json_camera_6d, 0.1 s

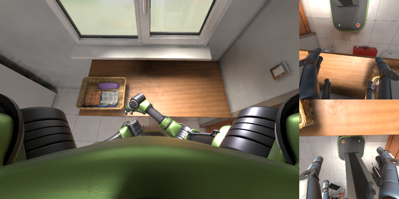R -115 108 895, 11 42 90, 99 -11 -7, 126, tips 0 -75 145, 12 74 146, -12 74 146. L -119 213 855, 16 24 96, -99 -3 17, 126, tips 0 75 145, 12 -74 147, -12 -74 147. Base. Head 0 69. Camera 1072, 0 -36 -93
{"right": {"position": [-0.115, 0.108, 0.895], "rotation": [-0.071, -0.901, 0.427, 0.991, -0.112, -0.071], "gripper": 0.126, "thumb": [0.000, -0.075, 0.145], "index": [0.012, 0.074, 0.146], "middle": [-0.012, 0.074, 0.146]}, "left": {"position": [-0.119, 0.213, 0.855], "rotation": [-0.072, 0.969, -0.234, -0.985, -0.032, 0.169], "gripper": 0.126, "thumb": [0.000, 0.075, 0.145], "index": [0.012, -0.074, 0.147], "middle": [-0.012, -0.074, 0.147]}, "base": [0.000, 0.000, 0.000], "head": [-0.001, 1.200]}

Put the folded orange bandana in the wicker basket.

{"done": true}
